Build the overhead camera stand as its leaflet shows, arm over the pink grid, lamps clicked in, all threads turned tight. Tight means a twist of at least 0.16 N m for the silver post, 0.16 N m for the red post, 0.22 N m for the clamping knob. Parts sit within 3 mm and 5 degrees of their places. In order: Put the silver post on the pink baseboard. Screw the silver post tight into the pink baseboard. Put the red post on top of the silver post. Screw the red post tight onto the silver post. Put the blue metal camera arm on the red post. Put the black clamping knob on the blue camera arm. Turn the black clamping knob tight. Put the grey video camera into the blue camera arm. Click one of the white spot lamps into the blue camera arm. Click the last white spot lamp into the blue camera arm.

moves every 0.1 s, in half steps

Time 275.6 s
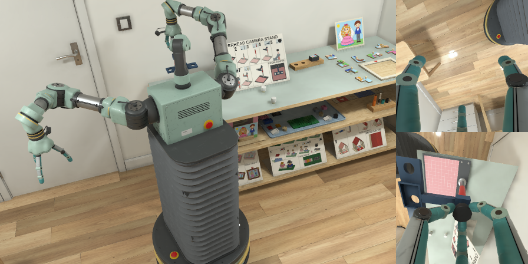C536 R451715741500600500509500600030t500477646i521511646m481512646e511669705 L331740533500600500589500545142t500582647i571459647m429459647e333697600

R504504498
R502504500
R502504500
R502504498
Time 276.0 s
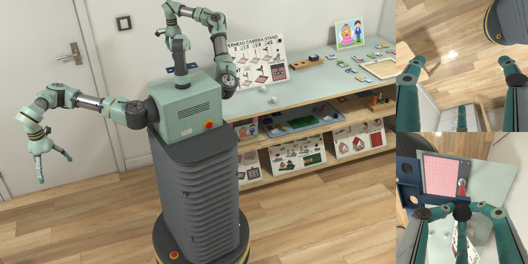C536 R451717741500600500509500600030t500477646i521511646m481512646e511670705 L331740533500600500589500545142t500582647i571459647m429459647e333697600

R504502498
R504504498
hold
R502506500
R504498500i471482481m527484483
hold
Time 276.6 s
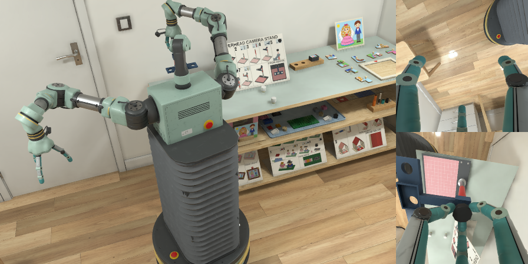C536 R451717741500600500509500600030t500477646i521511646m481512646e511670705 L331740533500600500589500545142t500582647i571459647m429459647e333697600

hold
hold
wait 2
R502500498500510500500
R502500498500524500500
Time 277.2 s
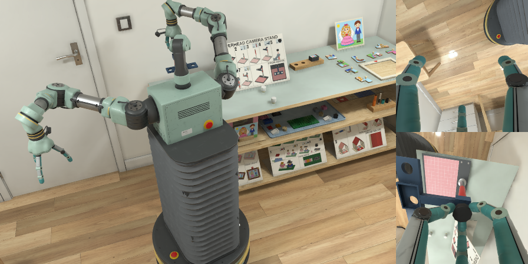C536 R451717741500600500510500599030t500477646i521511646m481512646e511670705 L331740533500600500589500545142t500582647i571459647m429459647e333697600

R502500498500546500500
R502500498500568500500
R502500498500592500500
R502500498500612500500
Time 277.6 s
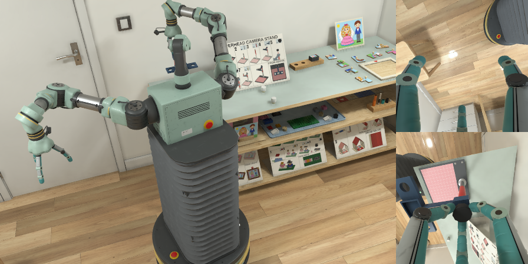C536 R451717740500600500547500588030t500477646i521511646m481512646e511670705 L331740533500600500589500545142t500582647i571459647m429459647e333697600

R502500498500622500500
R502500498500626500500i470483481
R502500498500626500500
R502500498500624500500
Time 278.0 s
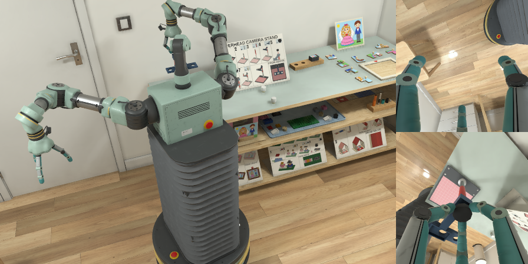C536 R451717740500600500596500530030t500477646i521512646m481512646e511672706 L331740533500600500589500545142t500582647i571459647m429459647e333697600

R502500500500624500500
R502500500500624500500e493518509
R502500500500626500500
R502500500500626500500
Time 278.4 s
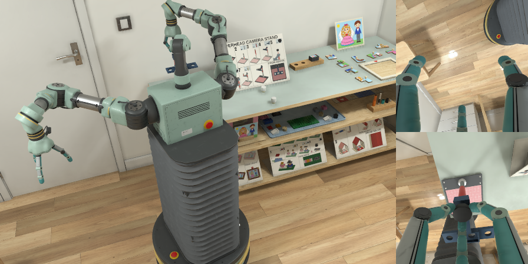C536 R451717741500600500588500453030t500477646i521512646m481512646e511674707 L331740533500600500589500545142t500582647i571459647m429459647e333697600

R502498500500626500500
R504498500500624500500
R504498500500624500500
R504498500500624500500
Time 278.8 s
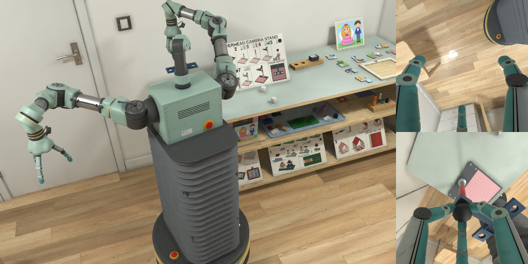C536 R451717741500600500529500404030t500477646i521512646m481512646e511676708 L331740533500600500589500545142t500582647i571459647m429459647e333697600

R504498500500626500500
R504498500500626500500e487520510
R504498498500626500500
R502498498500624500500
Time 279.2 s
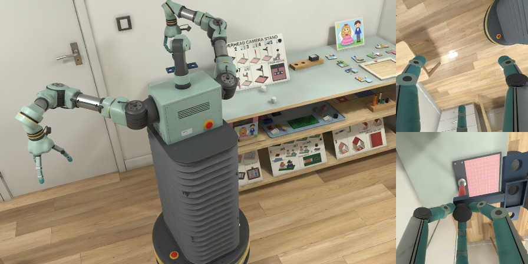C536 R451717741500600500452500412030t500477646i521512646m481512646e511679709 L331740533500600500589500545142t500582647i571459647m429459647e333697600

R504498498500624500500
R504498498500624500500
R504498498500626500500
R504498498500626500500
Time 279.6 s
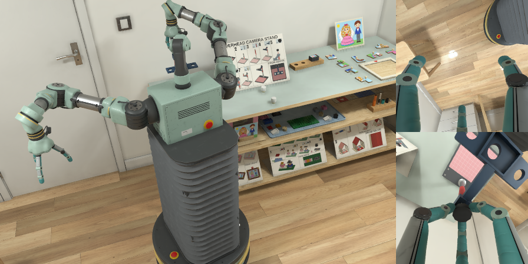C536 R451717741500600500404500473030t500477646i521512646m480512646e510681710 L331740533500600500589500545142t500582647i571459647m429459647e333697600

R504498498500624500500e494502501
R504496498500624500500t501523488i470483481m527483483
R504496498500624500500
R502496498500618500500
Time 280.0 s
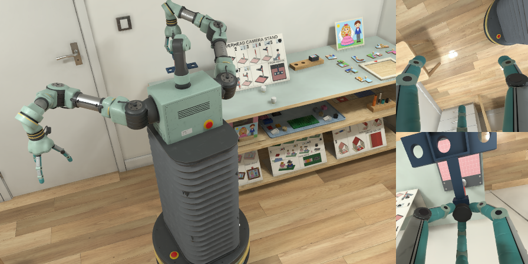C536 R451717741500600500413500549030t500477646i521512646m480511646e510682711 L331740533500600500589500545142t500582647i571459647m429459647e333697600

R502496498500582500500
hold
R504496498
hold
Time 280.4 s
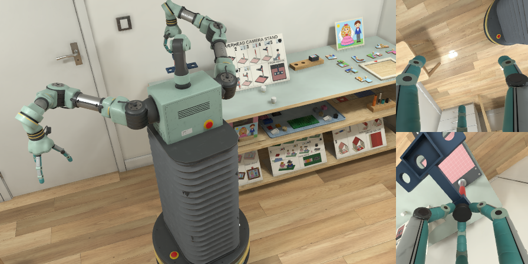C536 R451717741501600500436500577030t500477646i520512646m480511646e509684711 L331740533500600500589500545142t500582647i571459647m429459647e333697600

hold
Rt500512495i484491492m515491493
R504496498500496500500t500499500i499500500m501500500
R504496498500490500500t500498500i501501500m499501500
R504498498500480500500t500498500i502501500m498501500
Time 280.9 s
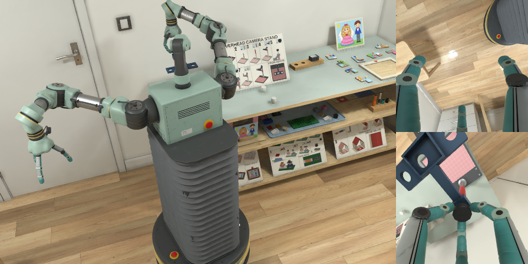C536 R451717741501600500433500574035t500475646i522514647m478512647e510683711 L331740533500600500589500545142t500582647i571459647m429459647e333697600

R504498498500460502500t500497500i503501500m498501500
R502498500500436502500t500497500i503501500m498502500
R502498500500410500500t500498500
R502498500500390500500t500499500i502501500m498502500
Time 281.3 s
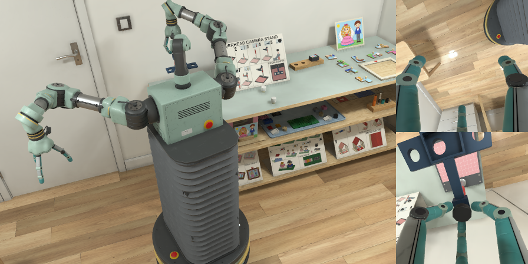C536 R451717741500600500408500539040t500472646i525515647m476514647e510682711 L331740533500600500589500545142t500582647i571459647m429459647e333697600

R502498498500378500500t500499500
R504498498500374500500t500498500
R504498498500374500500i501500500m499501500
R504498498500374500500
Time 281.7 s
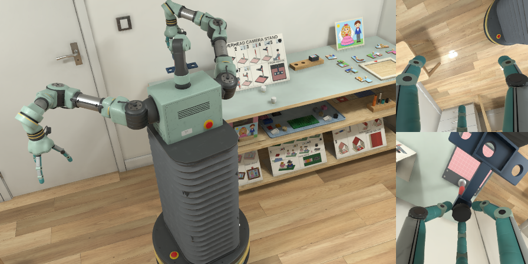C536 R451717741500600500408501461043t500470646i526515647m474515647e511678709 L331740533500600500589500545142t500582647i571459647m429459647e333697600

R504498500500374500500
R502498500500374500500
R502498500498374500500
R502498498498374500500
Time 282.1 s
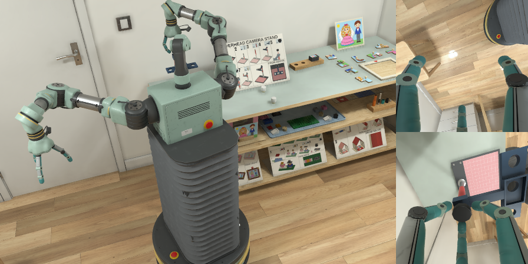C536 R451717741501600500464500407044t500470646i526515647m474515647e511675708 L331740533500600500589500545142t500582647i571459647m429459647e333697600

R504498498500372500500
R504498498500372502500
R504496498500374502500
R504498500500374500500e494498499
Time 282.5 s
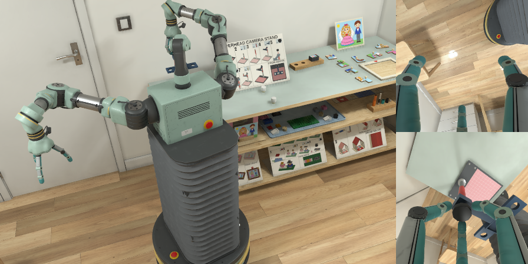C536 R451717740500600500542500409044t500470646i526515647m474515647e511673707 L331740533500600500589500545142t500582647i571459647m429459647e333697600

R504498500500374500500
R502498500500374500500
R502498500498374500500
R504498498500374500500
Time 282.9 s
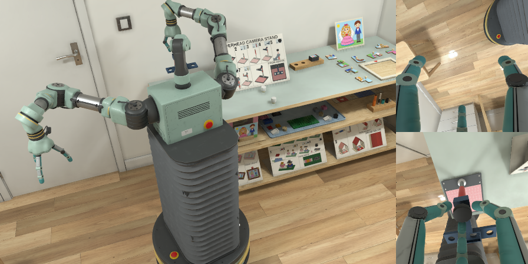C536 R451717741501600500594499467044t500470646i526515647m474515647e511672706 L331740533500600500589500545142t500582647i571459647m429459647e333697600

R504498498500374500500
R504498498500374502500
R504498500498372500500
R504496500498372500500
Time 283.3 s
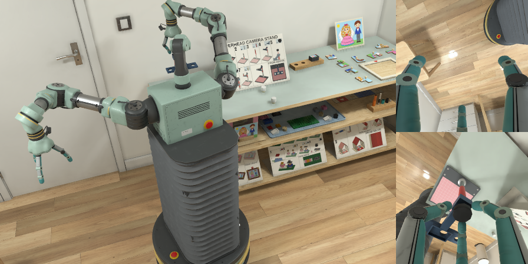C536 R451717741501600500589499545044t500470646i526515647m474515647e511670705 L331740533500600500589500545142t500582647i571459647m429459647e333697600

R502496500500374500500
R502498498500374502500
R504500498500374502500
R504498498500380500500
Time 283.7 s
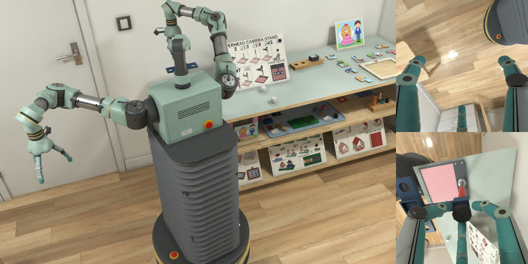C536 R451717741500600500529500596044t500470646i526515647m474515647e511669705 L331740533500600500589500545142t500582647i571459647m429459647e333697600

R504498498500418500500
R502498500500460500500
R504498500
hold
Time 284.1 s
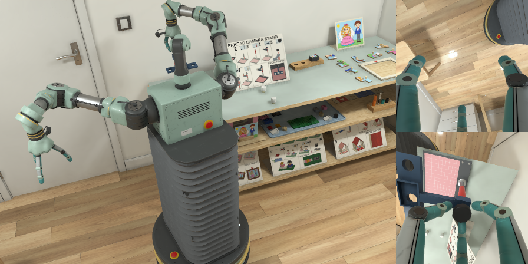C536 R451717741500600500503500600044t500470646i526515647m474515647e511668704 L331740533500600500589500545142t500582647i571459647m429459647e333697600

hold
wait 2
R506498499
hold
hold
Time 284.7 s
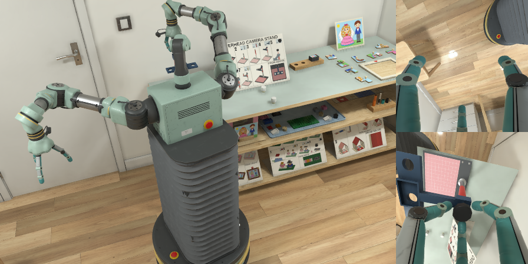C536 R451717741500600500503500600044t500470646i526515647m474515647e511668704 L331740533500600500589500545142t500582647i571459647m429459647e333697600

hold
R504498498500502500500i498499500m502499500
R504498498500504500500t500504501i496498500m505497500
R504498498500512500500
R504498500500520500500t500504500i496497500m505497500
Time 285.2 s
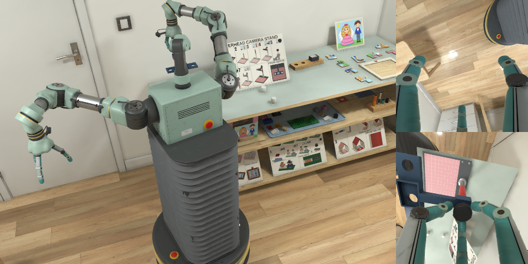C536 R451717741500600500505500600040t500472647i524514647m476514647e511668704 L331740533500600500589500545142t500582647i571459647m429459647e333697600

R504498500500540500500t500506500i499500500m505497500
R504498498500562500500t500506500m505497500
R503498496500590500500t500501499i497499499m502499499
R504500498500610500500t500509495i485492493m512492493
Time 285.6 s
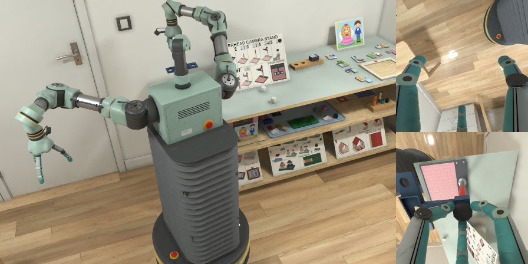C536 R451717740500600500541500591034t500476647i524513647m480513648e511668704 L331740533500600500589500545142t500582647i571459647m429459647e333697600

R502500498500622500500t500516492i475486487m521486487e495516507
R502498498500626500500t500517492i475487487
R502498498502626500500t500518492i475487487m522487487
R502496498502626500500t500521491i473486485m525486485
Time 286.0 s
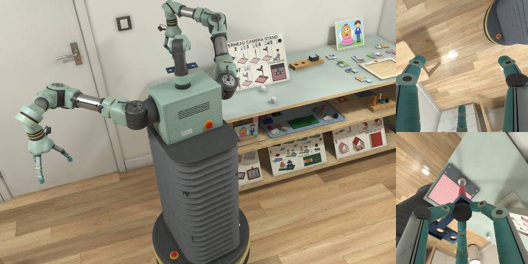C536 R451717740500600500593500536031t500476646i522512646m481511646e511670705 L331740533500600500589500545142t500582647i571459647m429459647e333697600

R502496498502626500500t500523489i470484482m528484482
R502498498500628500500t500523488i469484481m528483481
R502498498500628500500
R502498500500626500500
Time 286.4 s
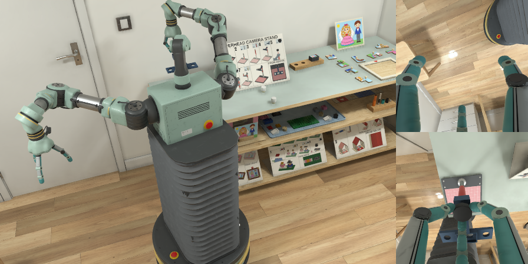C536 R451717740500600500591500458030t500477646i522512646m482511646e511672706 L331740533500600500589500545142t500582647i571459647m429459647e333697600

R502496500500626500500
R502496500502626500500
R502496500502626500500
R502498500502626500500e493518509
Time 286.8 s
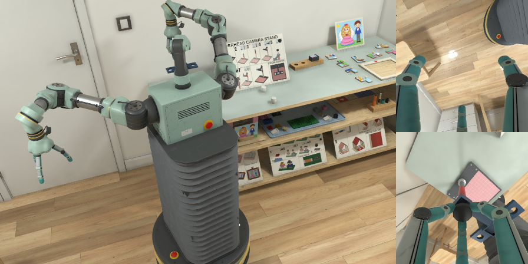C536 R451717741500600500533500406030t500477646i522512646m481511646e511673707 L331740533500600500589500545142t500582647i571459647m429459647e333697600

R504498500500626500500
R504496500500628500500
R504496500500628500500
R504496500500626500500
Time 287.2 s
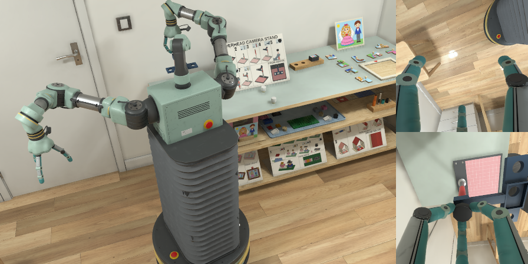C536 R451717741500600500455500411030t500477646i522512646m481511646e511676708 L331740533500600500589500545142t500582647i571459647m429459647e333697600

R504498500500626500500
R504498500500626500500
R506498499500626500500
R506496497500626500500
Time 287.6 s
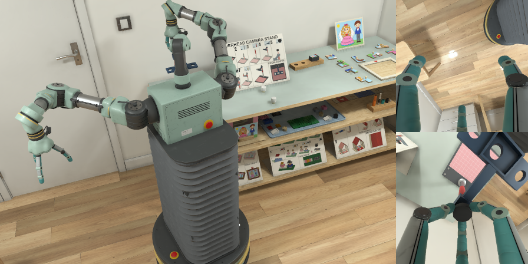C536 R451717741500600500405500470030t500477646i522512646m481511646e511678709 L331740533500600500589500545142t500582647i571459647m429459647e333697600

R504496498500626500500i470483481m529484481
R504498498500626500500e491522507
R506498497500626500500
R506498497500620500500
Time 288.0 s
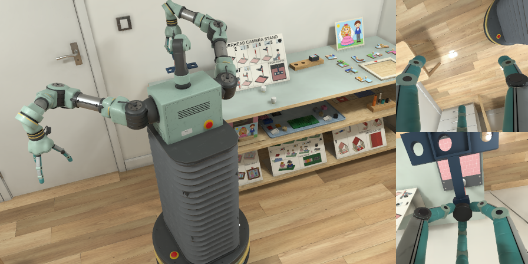C536 R451717741500600500412500547030t500477646i522512646m482511646e511682711 L331740533500600500589500545142t500582647i571459647m429459647e333697600

R504496498500582500500
R502496498500540500500
hold
hold
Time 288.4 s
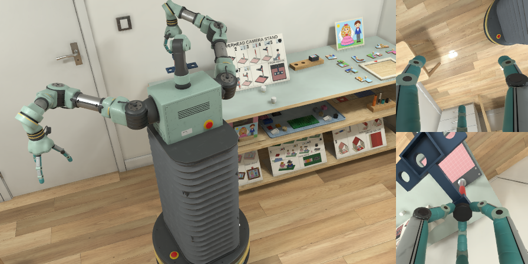C536 R451717741500600500435500576030t500477646i522512646m482511646e510683711 L331740533500600500589500545142t500582647i571459647m429459647e333697600

hold
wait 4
R502496498500498500500t500512495i483491492m515491492
R502496498500494500500t500501500i499500500m501500500
R502496498500488500500t500499500i501501500m499501500
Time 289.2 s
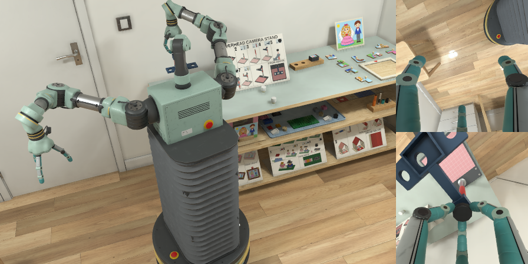C536 R451717741500600500433500574033t500476646i523513647m480512647e510683711 L331740533500600500589500545142t500582647i571459647m429459647e333697600

R502496498500480500500t500498500i502501500m498502500
R502498498500460500500t500497499i503501499m498502499
R504498498500438500500t500497500i503501500
R504498500500410500500t500497500i502501500m498501500
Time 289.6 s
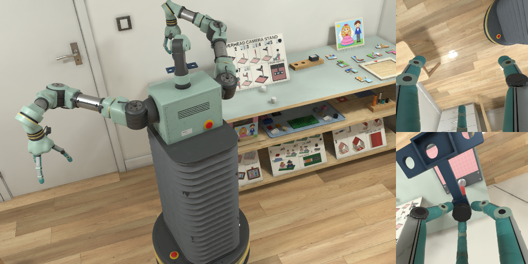C536 R451717741500600500415500552039t500472646i526514646m478514646e510682711 L331740533500600500589500545142t500582647i571459647m429459647e333697600

R504498500500390500500t500499500m499501500
R504498500500378500500m497502500
R504498498500374500500t500499500m497501500
R504498498498374500500i500501500
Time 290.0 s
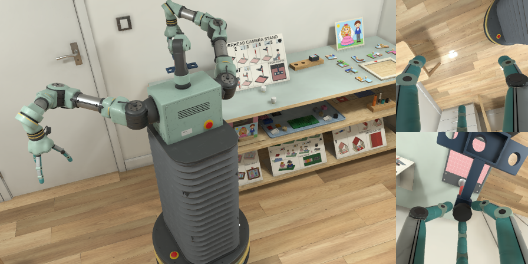C536 R451717741501600500402501478042t500471646i526514646m475515646e511679709 L331740533500600500589500545142t500582647i571459647m429459647e333697600

R504498498498374500500e496492497
R502498498500374500500t500499501m499500501
R502498498500372502500
R504498498500372500500i501500500
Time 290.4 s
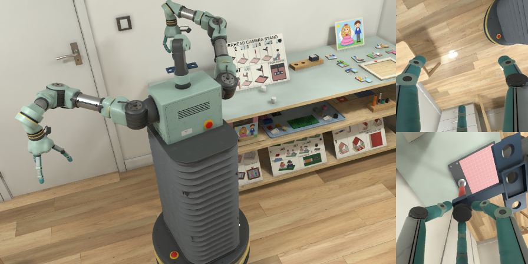C536 R451717741500600500448500415044t500470647i526515646m474515647e511677709 L331740533500600500589500545142t500582647i571459647m429459647e333697600

R504496498500372500500
R504498498500374500500
R502498498500374500500
R502498498498374500500
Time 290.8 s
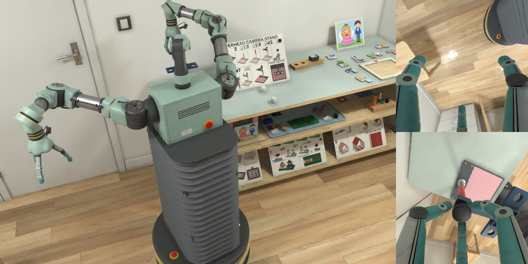C536 R451717741501600500526500403044t500470647i527515646m474515647e511674707 L331740533500600500589500545142t500582647i571459647m429459647e333697600

R502498500500372502500
R504498500500372502500
R504498500500372502500
R504496498500374500500
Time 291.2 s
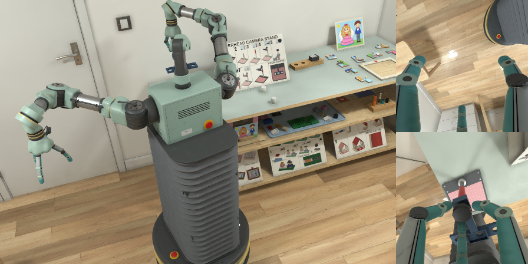C536 R451717741500600500588500452044t500470647i527515646m474515647e512672706 L331740533500600500589500545142t500582647i571459647m429459647e333697600

R504498498500374500500
R504498498500374500500
R504498500500372500500
R502496500500372500500
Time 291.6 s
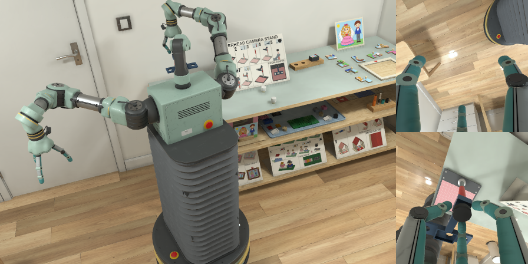C536 R451717741500600500595500530044t500470647i527515646m474515647e511670705 L331740533500600500589500545142t500582647i571459647m429459647e333697600

R502498500500374500500
R502498498498374500500
R504498498498374500500
R504498498500372500500
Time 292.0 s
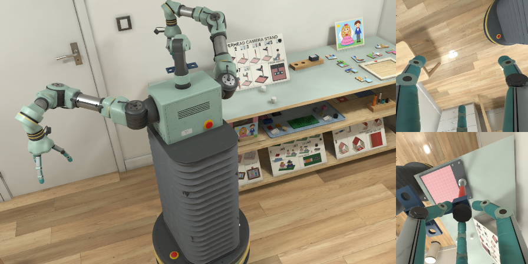C536 R451717740500600500545500589044t500470647i527515646m474515647e511668704 L331740533500600500589500545142t500582647i571459647m429459647e333697600

R504498500500380502500
R504498500500418500500
R504498500500460500500
R504498498500490500500
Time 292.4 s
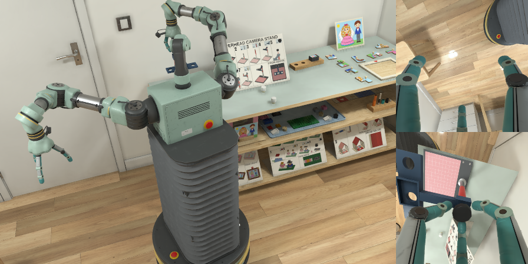C536 R451717741501600500499500600044t500470647i527515646m474515647e511668704 L331740533500600500589500545142t500582647i571459647m429459647e333697600

hold
hold
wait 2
R504500500
hold
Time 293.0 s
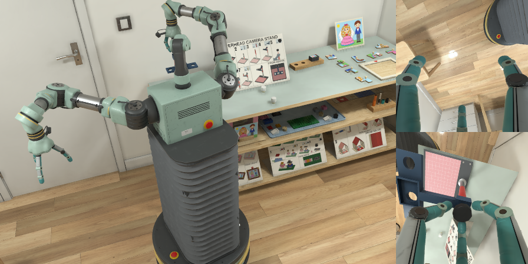C536 R451717741500600500500500600044t500470647i527515646m474515647e511668704 L331740533500600500589500545142t500582647i571459647m429459647e333697600

hold
hold
R504498498500502500500t500505500i497499501m504497500
R504498498500504500500t500506500i496498501m505497500
R504498500500510500500t500506500i496498500m505497500
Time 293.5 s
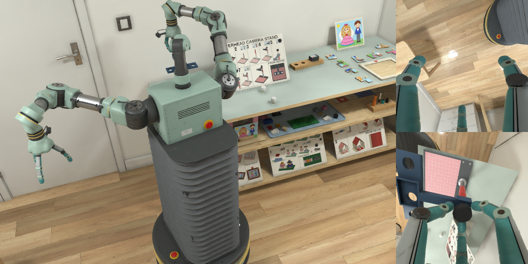C536 R451717740500600500501500600037t500474647i524514647m477513647e511668704 L331740533500600500589500545142t500582647i571459647m429459647e333697600

R502498500500520500500t500506500i495497500m505497500
R502498500500540500500t500501500i494497500m505497500e495512505
R502498498500562500500t500505498i493497498m506496498
R504498498500590500500t500515493i482490491m518489490
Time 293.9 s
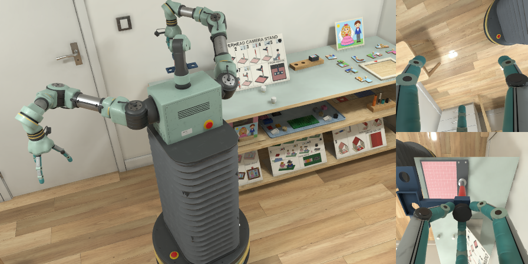C536 R451717741501600500530500596033t500475647i522512648m479512648e511669705 L331740533500600500589500545142t500582647i571459647m429459647e333697600

R504498498500612500500t500524488i472485483m528484482
R502498498502624500500t500526487i469484480m530482479
R502498498502626500500t500525487
R504496498502626500500
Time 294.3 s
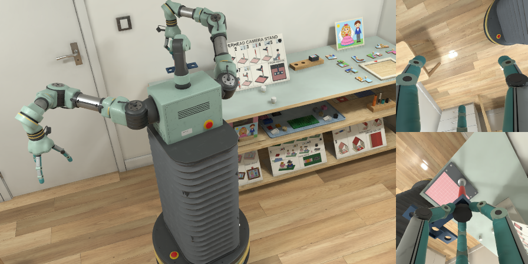C536 R451717740501600500588499548030t500477646i521512647m480512647e511670705 L331740533500600500589500545142t500582647i571459647m429459647e333697600

R504496498500626502500
R504496498500628500500
R504496498500628500500
R502496498500628500500
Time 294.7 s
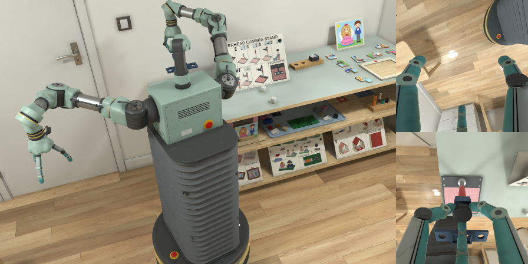C536 R451717740500600500595500470030t500477646i522512647m480512647e511671706 L331740533500600500589500545142t500582647i571459647m429459647e333697600

R502498498502628500500
R504498498502628500500
R504496498500626500500
R504496498500626500500e493518509
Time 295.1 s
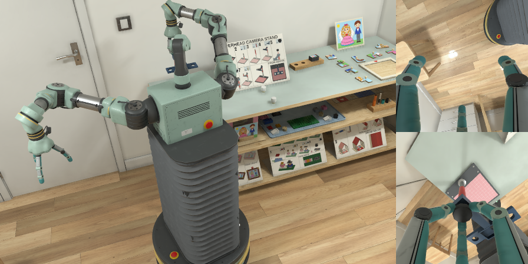C536 R451717741500600500545500411030t500477646i522511647m480512647e512673707 L331740533500600500589500545142t500582647i571459647m429459647e333697600

R504496498500626500500
R502498498500628500500
R504498498500628500500
R504498498500628500500
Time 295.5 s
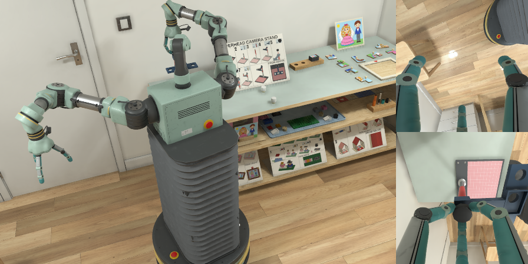C536 R451717741500600500466500406030t500477646i521511647m480512647e512676708 L331740533500600500589500545142t500582647i571459647m429459647e333697600

R502496498500626500500
R502496498500626500500
R502498498500626500500
R504498498500628500500i469485481m528481480
